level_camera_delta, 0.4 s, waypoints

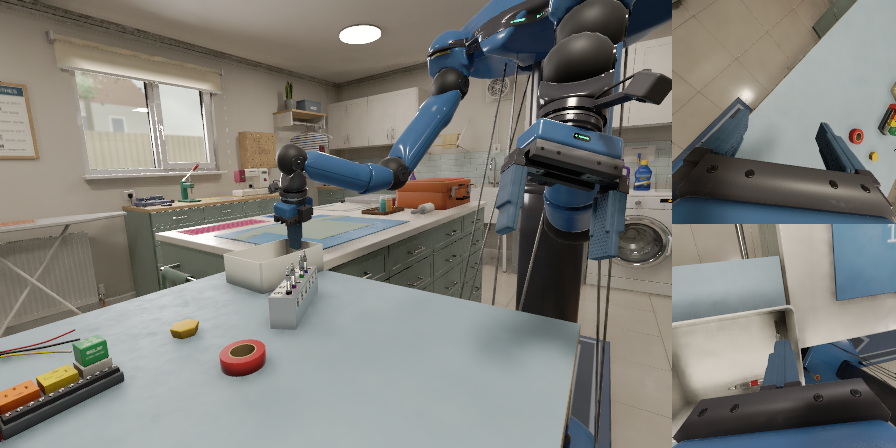R -115 191 849, -6 96 27, 60 -18 78, 0. L 235 81 353, -31 87 -38, -95 -30 10, 94. Camera 256, -1 17 99, 100 4 0

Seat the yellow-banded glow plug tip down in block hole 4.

R502531502500500500500 L500500500
